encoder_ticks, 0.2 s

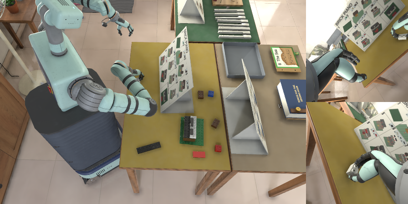R joints 54 28 -76 118 58 -126 141, 384 -22 799, 0 1 -100, 100 -10 0, 28, tips 13 20 104, 18 60 105, 4 61 105. L joints 55 79 -47 128 86 -66 50, 447 202 959, 0 0 -100, -82 57 0, 39, tips 12 -13 104, 18 -65 105, 3 -65 105. Torso joints 237. Base. Camera -3 -830 2014, 27 44 -86, 85 -53 0
2664,2362,1188,3390,2704,619,3654,28,13,20,104,18,60,105,4,61,105,2674,2946,1508,3509,3022,1292,2615,39,12,-13,104,18,-65,105,3,-65,105,237,0,0,2048

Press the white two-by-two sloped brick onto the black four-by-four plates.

2664,2362,1188,3390,2704,619,3654,12,14,29,102,18,52,104,4,56,104,2674,2946,1508,3509,3022,1292,2615,39,13,-13,104,18,-65,105,3,-66,105,237,0,0,2048
